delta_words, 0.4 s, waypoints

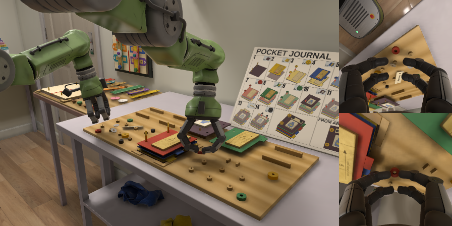R 75 346 664, -8 94 -34, 97 0 -24, 14, tips 18 -16 130, 18 14 131, -18 11 129, -18 -11 129. L -229 329 889, 22 97 3, -14 0 99, 27, tips 18 21 131, 18 -22 130, -18 -22 131, -18 21 130. Base. Camera 1183, -1 33 94, 100 2 0

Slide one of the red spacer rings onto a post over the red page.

R left 76 up 41 away 89 tipaway 13 cw 20 tipright 6 close 14t500502499i500497499m500500500r500500500 L right 0t500500500i500500500m500500500r500500500 B500500500
